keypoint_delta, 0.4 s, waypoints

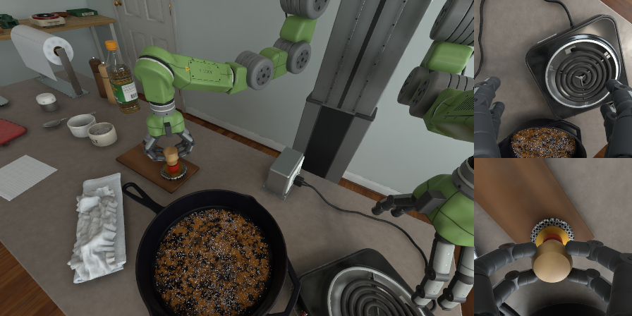R -166 442 494, 0 100 0, 93 0 38, 30, tips 18 -25 130, 18 21 130, -18 24 130, -18 -25 130. L 300 334 171, 0 100 0, -7 0 -100, 126, tips 18 74 147, 18 -74 147, -18 -74 147, -18 74 147. Base. Camera 523, 4 67 74, 100 -6 0

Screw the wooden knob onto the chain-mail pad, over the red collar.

R499504499518500540484500462t500513494i500481490m500478489r500522490 L499500500501500499501500499 B500500500
